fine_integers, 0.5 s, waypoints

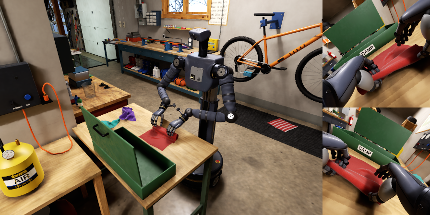R 484 -81 52, 36 25 -90, 92 7 38, 58, tips 15 10 124, 21 83 125, 4 83 125, -13 84 121, -28 86 109. L 479 54 32, 33 -15 -93, -94 8 -34, 22, tips 15 -28 124, 21 -65 125, 4 -66 125, -13 -66 121, -28 -67 110. Base. Camera 1371 953 926, -59 -66 -46, -74 68 -2
48374,-8128,5209,19667,22177,6548,5751,1475,1036,12430,2138,8297,12526,360,8276,12495,-1288,8378,12150,-2754,8575,10897,47914,5356,3243,-19723,21947,-5020,2216,1478,-2817,12428,2108,-6511,12550,397,-6554,12499,-1288,-6595,12131,-2782,-6729,10957,0,0,0

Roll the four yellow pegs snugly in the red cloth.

48354,-7852,2914,19667,22141,6656,5794,1485,1077,12428,2134,8316,12527,362,8294,12498,-1284,8397,12151,-2742,8573,10899,47904,5348,3144,-19770,22109,-5184,2182,1487,-2817,12427,2105,-6474,12526,401,-6494,12505,-1286,-6602,12128,-2774,-6712,10954,1,0,-1
